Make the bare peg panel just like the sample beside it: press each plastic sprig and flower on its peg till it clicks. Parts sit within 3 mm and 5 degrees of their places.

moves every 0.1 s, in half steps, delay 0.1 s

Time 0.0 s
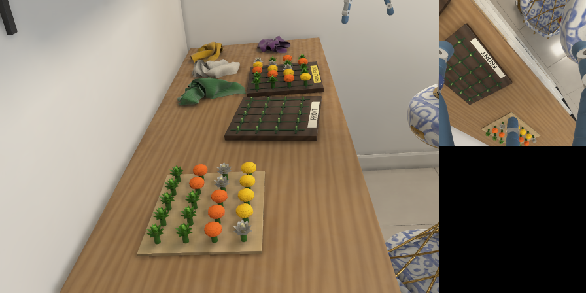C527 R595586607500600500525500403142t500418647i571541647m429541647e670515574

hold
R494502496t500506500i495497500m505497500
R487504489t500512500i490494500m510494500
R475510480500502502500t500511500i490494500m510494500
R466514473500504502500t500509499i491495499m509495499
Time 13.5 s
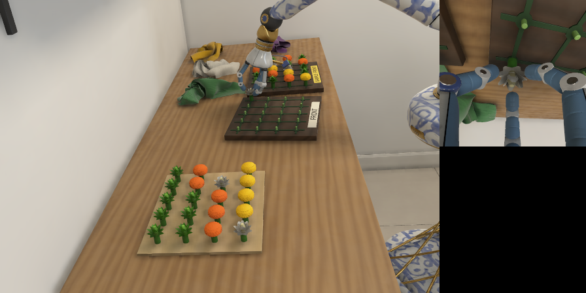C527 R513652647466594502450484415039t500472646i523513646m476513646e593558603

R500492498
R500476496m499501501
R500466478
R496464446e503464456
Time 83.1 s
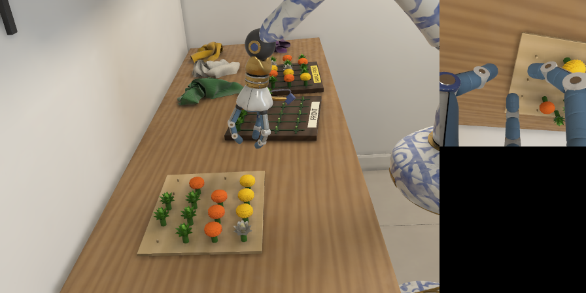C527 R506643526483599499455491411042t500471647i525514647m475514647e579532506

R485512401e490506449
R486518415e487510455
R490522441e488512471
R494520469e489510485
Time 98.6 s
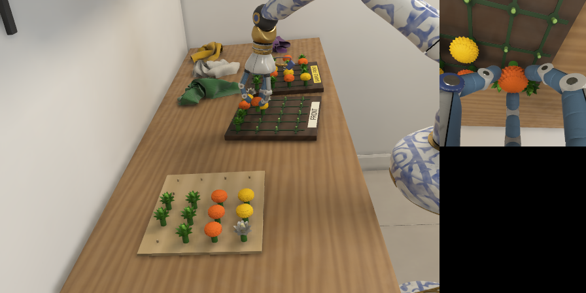C527 R516644599482598500448490415033t500476646i521513646m479512646e576550543

R504518506e498508506
hold
hold
hold
R498506498
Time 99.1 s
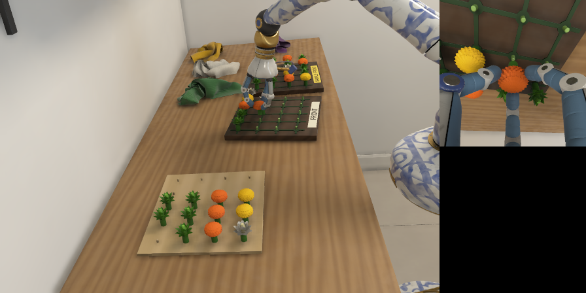C527 R517646600482598500448491415033t500476646i521513646m479512646e576551544

R498514500
R498516500
R498516500
R500514500
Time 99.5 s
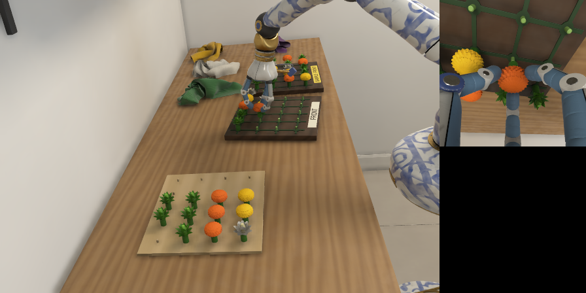C527 R516649600482598500448491415033t500476646i521513646m479512646e575552544

R500514500
hold
hold
hold
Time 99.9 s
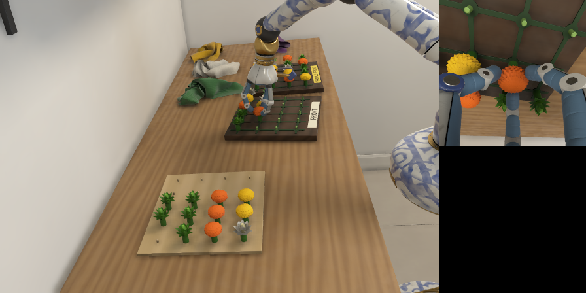C527 R516651600482598500448491415033t500476646i521512646m479512646e575553545

R500516500t500509497i490493496m511493495
R500530500t500513495i485490493m515490492
R500528500
Rt500514494i483489492m518489491
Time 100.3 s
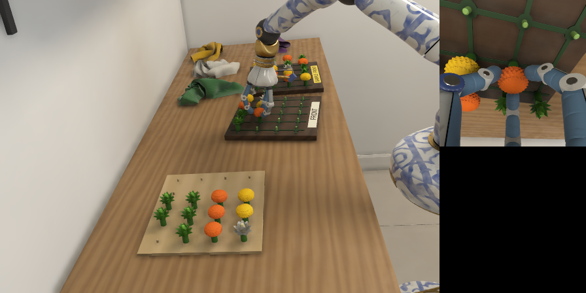C527 R516653600482598501448491415031t500477646i521512645m480512646e574554545

R498506498t500515493i480489490m521488489
R498492498t500517492i478487488m523487487
R498490500
Rm522487488
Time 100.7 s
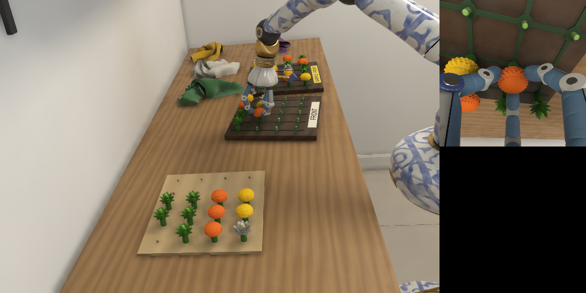C527 R516652600482598500448491415031t500477646i521512645m481511645e575554545

Rt500518492
hold
Rt500514494i482491491m516491492
Rt500505498i494497498m506497498
Rt500499500i500501500m499500500
Rt500499500i501501500m499501500
Rt500499499i501501499m498501499
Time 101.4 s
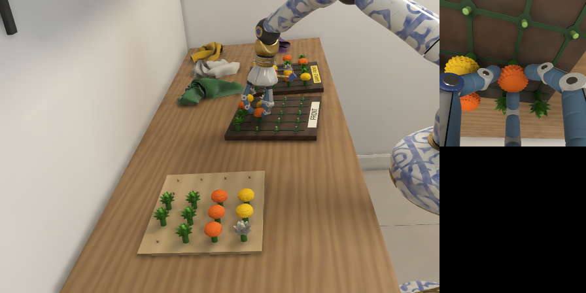C527 R516652600482598500448491415034t500475646i523512646m480512646e575553545

Rt500498500i501501500
Ri501501499m498501500
Rt500499500
R502498498m498501501
R500484496t500499500i500500501m497501501
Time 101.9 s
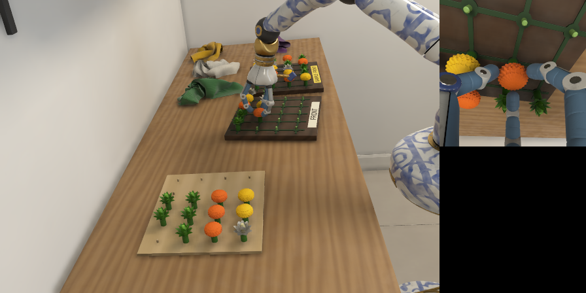C527 R516651600482598500448491415038t500473646i525514645m478513645e575553545

R497468490i500501501m497502501
R485462465t500499501i500501501
R473466434
R462474411500498500500t500499500
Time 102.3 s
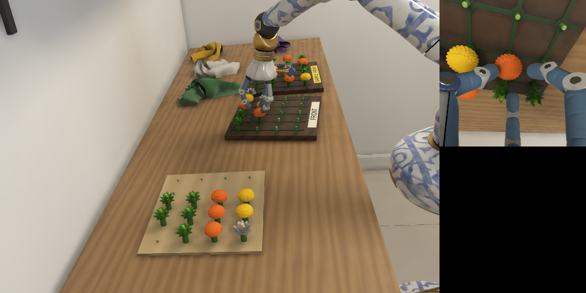C527 R514645595482598500448491415041t500471647i525514646m475514646e575548539

R457484401m499500500
R455490396500498500500e484480441
R454492394500496500500e482484441
R454494394e484488445
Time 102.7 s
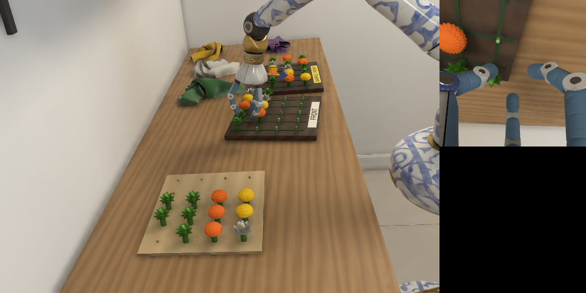C527 R505642574482598500449491414042t500471646i525515646m475514646e573543527

R456498394498496500500e486494449
R456498394498496500500
R456498394
R456498394500496500500
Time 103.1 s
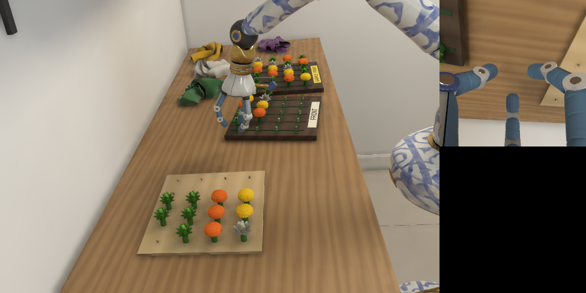C527 R495642552482598499452491413042t500471646i525515646m474514646e569542516

R456502394
R453504396500496500500
R453504396500496500500
R456506394500496500500
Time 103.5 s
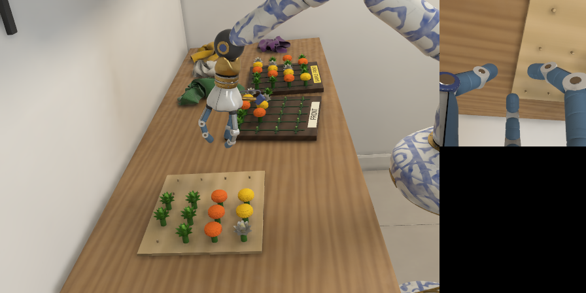C527 R485642530482598499454491412043t500471646i525515646m474514646e565545506

R456506394
R456508394498496500500
R457510397e476534448
R459514407500498502500
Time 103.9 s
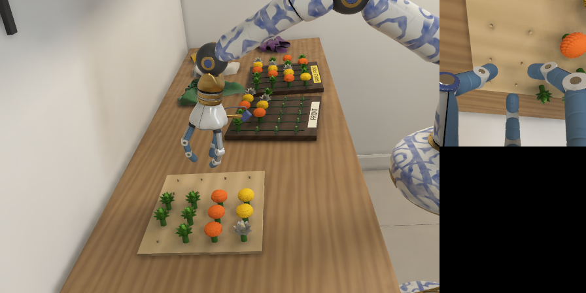C527 R476644507483599498456491411043t500471646i525515646m474515646e560551496

R466516419
R476520444
R486520469
R495514488
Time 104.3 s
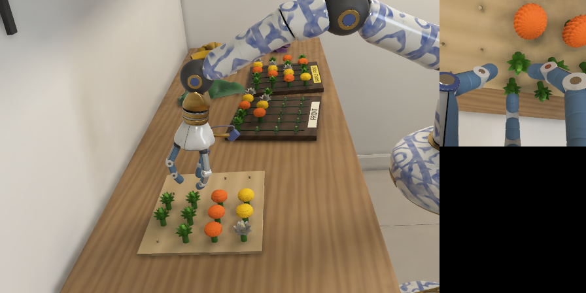C527 R469647493483598499457491410043t500471646i525515646m474515646e556558489

hold
R500500500
hold
hold
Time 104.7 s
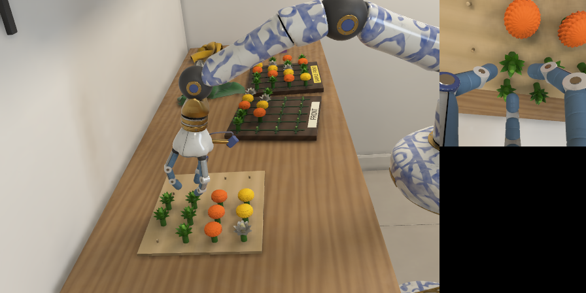C527 R469649492482598499457491410043t500471646i525515646m474515646e556558489

R500508502
R500518502
R500528502
R500530500
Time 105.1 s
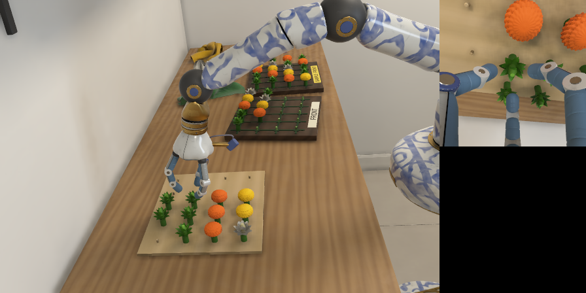C527 R469653492482598499457491410043t500471646i525515646m474515646e555560489

R502524500
R500516500
R500508500
hold
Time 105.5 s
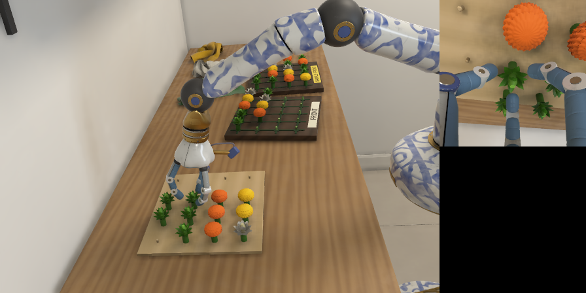C527 R469656492482598499457491410043t500471646i525515646m474515646e554562489

hold
Rt500502500i498499500m502499500
Rt500504500i496498500m504498500
Rt500504500i496498500
Rt500504500i496497500m504498500
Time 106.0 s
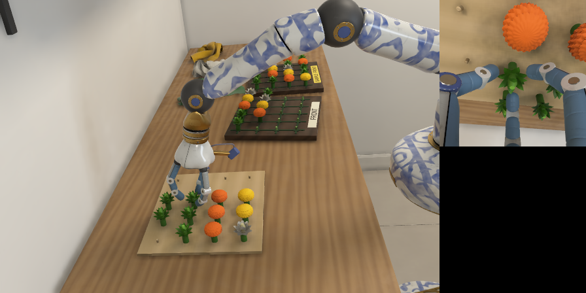C527 R469656492482598499457491410036t500474646i522513647m477513646e555561489

Rt500504500i496497500m504498500
Rt500499500i500499500m501500500
Rt500507497i491495496m509495496
Rt500514494i482490490m518490491
R500498502t500520491i476486485m523486486
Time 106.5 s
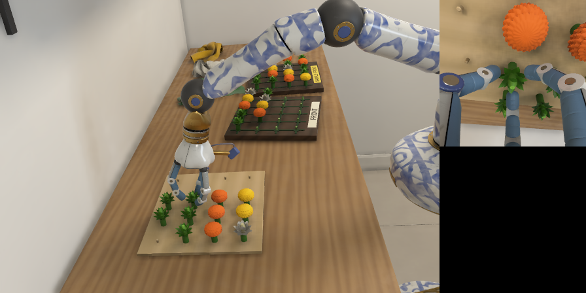C527 R469656492482598499457491410031t500476646i520512646m480512646e555561489

R500488502i477487486m522487487
R500476500i477487487
R502464500i478487488m522488488
R504456506
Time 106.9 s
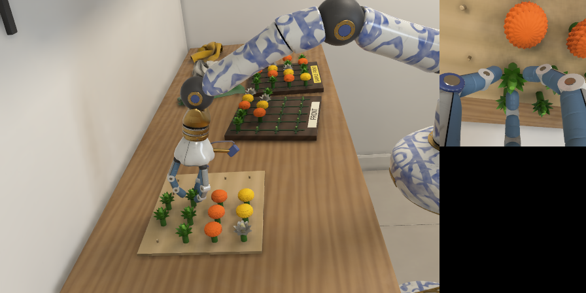C527 R469653492482598499457491410030t500477646i519511645m480511645e556559489

R514448531
R528444560
R538454583500502498500
R545470598
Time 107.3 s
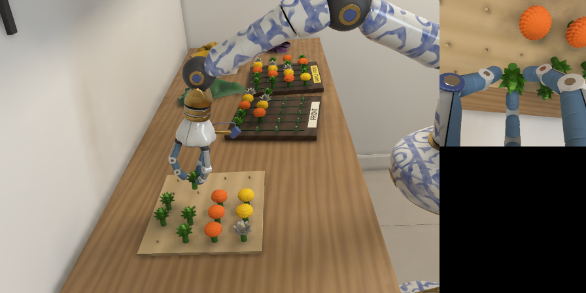C527 R473642500482598499456491410030t500477646i520511646m480511646e561550495

R547482604500504498500
R549486604500504498500
R549490604500504498500e523476540
R549492604500504498500e521482540
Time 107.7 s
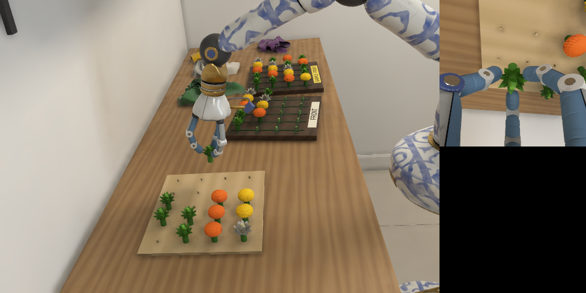C527 R484638525483598499454491412030t500477646i520511646m480511645e567543504

R548494606500504498500e519486543
R548496606500504496500
R549498604
R549498604500504498500
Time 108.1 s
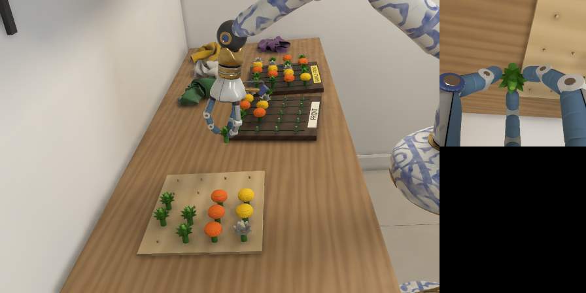C527 R493637544484599499451491413030t500477646i520511646m480511645e571540514

R549500604500504498500
R548502606500504498500
R548506606500504498500
R549510602
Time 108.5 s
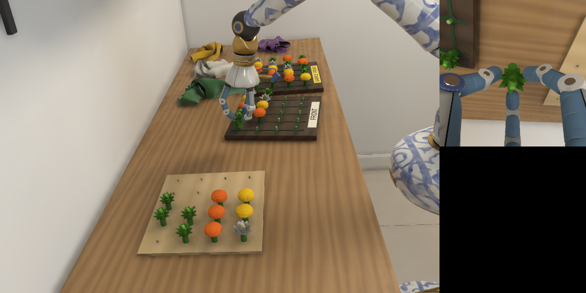C527 R504638566485599499449492414030t500477646i520511646m480511645e574541525

R543522591
R534530577502502500500
R523534548
R511530521e491516511
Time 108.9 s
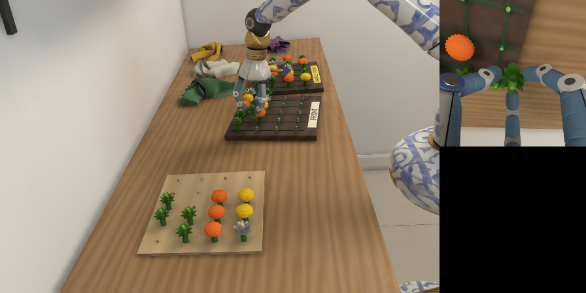C527 R512643584485599500448492415030t500477646i520511646m480511645e575545534

R504520506e492510501
hold
R500500500
hold
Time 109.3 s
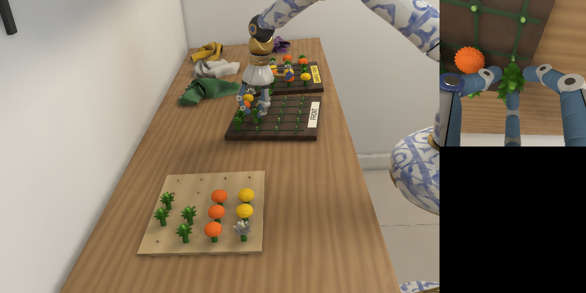C527 R513646586485599500448492415030t500477646i520511646m480511645e574546535

hold
R500508498
R502516498
R502518498
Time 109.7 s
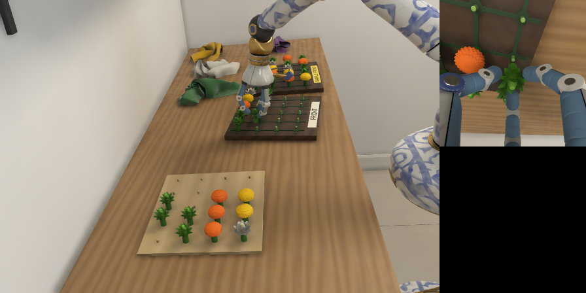C527 R513647585485599500448492415030t500477646i520511646m480511645e573547535

R502516500
R500516500
R498518500
R500524500
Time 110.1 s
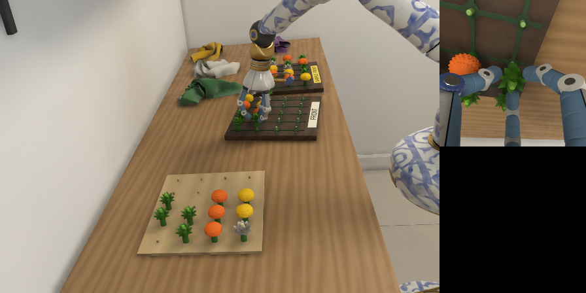C527 R513651585485599500448492415030t500477646i520511646m480511645e572548536

R500528500
R500524498
hold
R500506498
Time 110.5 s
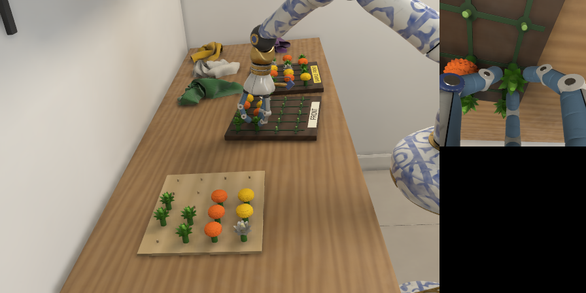C527 R513653585485599501448492415030t500477645i519512645m480512645e572549536

R500494498
R500492498
R500492498
hold
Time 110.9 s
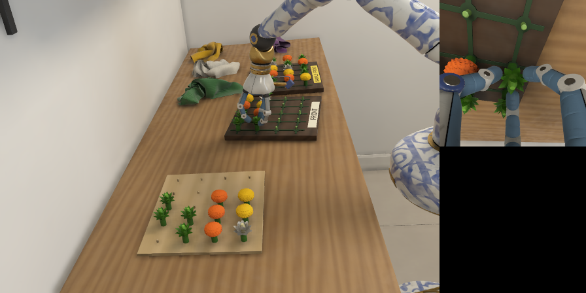C527 R513653585485599500448492415030t500477646i519511646m480511646e572549536

hold
Rt500509497i488493495m512493495
Rt500501500i499500500m501500500
Rt500499500i501501500m499501500
Rt500499499
Rt500499499i501501499m499501499
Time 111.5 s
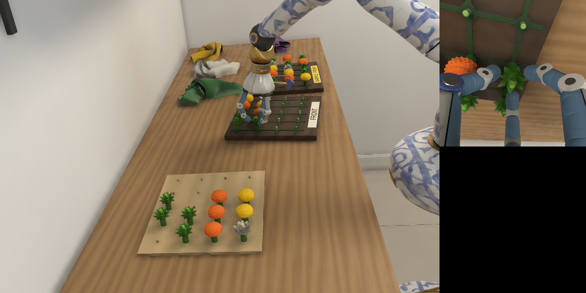C527 R513652585485599500448492415034t500474646i521512646m478512646e572548536

Rt500498500i502501500m498501500
Rt500498500i502501500m498501500
Rt500499500
R500492500t500499500i502501500m498501500
R500478498t500499500i502501500
R495464482i502501500
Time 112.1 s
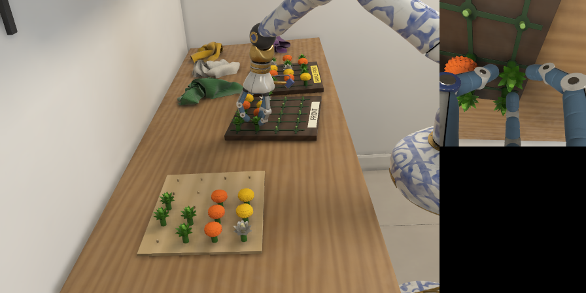C527 R513651585485599500448492415039t500472646i523514646m476514646e573547535

R487460453
R479466426
R473478408498498500500t500499501m499501501
R469486399498496500500
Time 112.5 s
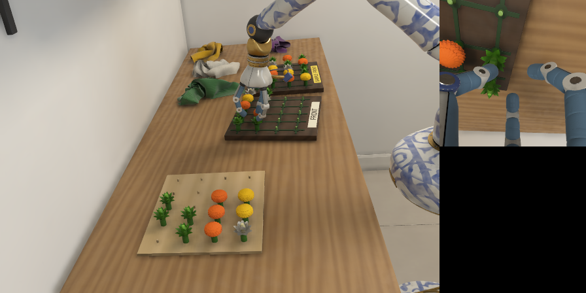C527 R510643574485599500448492415041t500471646i525515646m475514646e574541527

R470492395500496500500e494480441
R470494394500496502500e494484441
R470496395500496502500
R472498396498496500500
